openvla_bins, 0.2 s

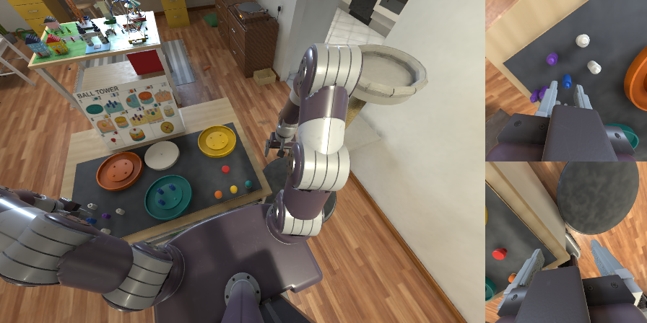R 158 -34 771, 0 51 86, 100 6 -3, 94. L -646 233 698, 0 51 86, 36 -81 47, 35. Base. Camera 1570, 0 -51 -86

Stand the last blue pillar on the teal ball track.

128 128 128 128 128 128 255 128 128 128 128 128 128 95 128 128 128
